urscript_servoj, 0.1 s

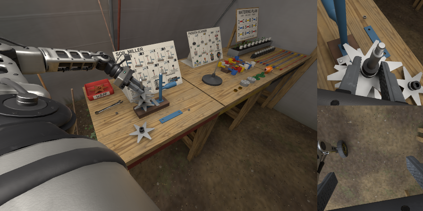R joints 105 15 72 109 71 98 52, 160 -553 1091, 0 0 -100, 0 -100 0, 110. L joints 56 96 -76 89 -32 55 -87, 404 449 956, 46 -61 -64, -80 -60 0, 29. Torso joints 420. Base. Head 42 43. Camera 101 56 1299, 54 50 -68, 68 -74 0
servoj([1.8402, 0.2612, 1.2579, 1.9109, 1.2425, 1.7033, 0.9061]) # right
rq_move(0) # right
servoj([0.9800, 1.6829, -1.3261, 1.5557, -0.5548, 0.9646, -1.5221]) # left
rq_move(188) # left
set_torso([0.420])
set_base([0.000, 0.000, 0.0000])
set_head([0.7418, 0.7476])

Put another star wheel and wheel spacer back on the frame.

rq_move(158) # left
set_base([0.000, 0.000, 0.0002])
set_head([0.7402, 0.7476])
